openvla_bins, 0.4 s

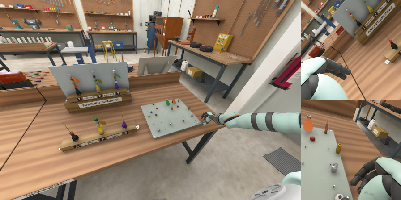R 339 139 671, -44 60 66, 32 -58 75, 14, tips 14 21 91, 14 58 91, 5 36 62. L -470 162 132, -5 77 63, 34 61 -72, 81, tips 13 10 103, 18 -89 104, 3 -90 105. Base. Head -20 32. Camera 550, 5 -77 -63

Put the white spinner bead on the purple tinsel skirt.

137 132 133 127 131 131 43 128 128 128 128 128 128 128 128 128 128 128 128 128 128 128 255 128 128 128 128 128 128 128 128 128 128 128 128 128 128
